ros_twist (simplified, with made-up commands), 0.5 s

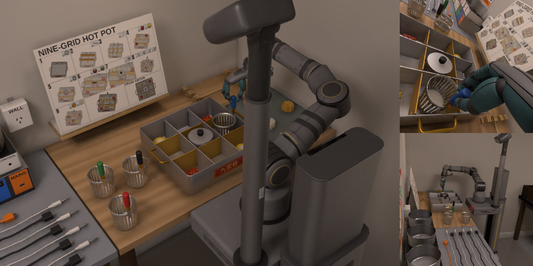R 417 -168 164, -6 12 -99, 56 82 7, 10, tips 12 27 104, 20 49 105, 5 51 105. Base. Camera -646 690 1109, 65 -44 -62, -58 -81 -3

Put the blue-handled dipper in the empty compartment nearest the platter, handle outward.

twist: {linear: {x: 0.000, y: 0.000, z: -0.003}, angular: {x: 0.00, y: 0.00, z: 0.00}}
gripper: {position: 0.000}
thumb: {thumb_x: 0.000, thumb_y: 0.000, thumb_z: 0.000}
index: {index_x: 0.000, index_y: -0.003, index_z: -0.002}
middle: {middle_x: 0.000, middle_y: 0.000, middle_z: 0.000}
cmd_vel: {linear: {x: 0.000, y: 0.000}, angular: {z: 0.000}}
